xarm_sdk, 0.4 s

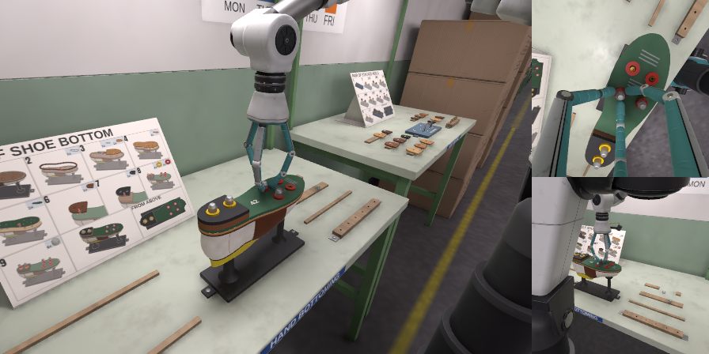R 485 6 190, 0 0 -100, -94 35 0, 20, tips 0 -17 199, 14 8 200, -14 9 200. Base. Camera 242 495 482, 39 -80 -45, -89 -46 5
arm.set_servo_cartesian([484.9, 6.0, 189.6, -179.9, 0.1, -110.5])
arm.set_gripper_position(98)
arm.move_thumb(0.0, -16.5, 199.3)
arm.move_index(14.2, 7.8, 200.0)
arm.move_middle(-14.3, 8.6, 199.6)
base.move(0.0, 0.0, 0.0)

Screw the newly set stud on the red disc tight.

arm.set_servo_cartesian([484.7, 5.8, 189.3, -180.0, -0.1, -53.1])
arm.move_thumb(0.0, -15.7, 199.3)
arm.move_index(14.2, 7.9, 199.9)
arm.move_middle(-14.4, 8.7, 199.6)
